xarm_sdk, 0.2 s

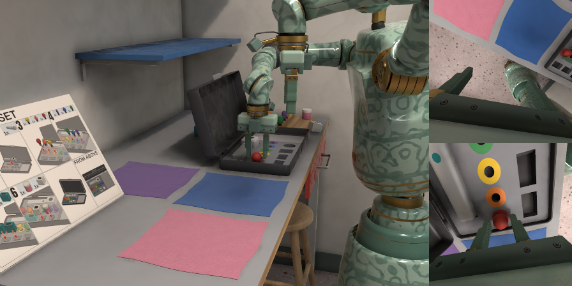R 462 80 54, 1 0 -100, -98 21 -1, 40. L 384 376 267, 0 0 -100, 0 -100 0, 110. Base. Camera 438 1433 469, 11 -96 -27, -99 -11 -1
right.set_servo_cartesian([461.6, 79.5, 54.0, -179.6, 0.0, -102.1])
right.set_gripper_position(307)
left.set_servo_cartesian([383.5, 376.4, 266.7, 180.0, 0.0, 0.1])
left.set_gripper_position(850)
base.move(0.0, 0.0, 0.0)

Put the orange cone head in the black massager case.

right.set_servo_cartesian([461.2, 79.8, 79.0, -179.6, 0.0, -102.1])
left.set_servo_cartesian([383.3, 376.3, 266.8, 180.0, 0.0, 0.1])
base.move(0.0, -0.1, 0.0)
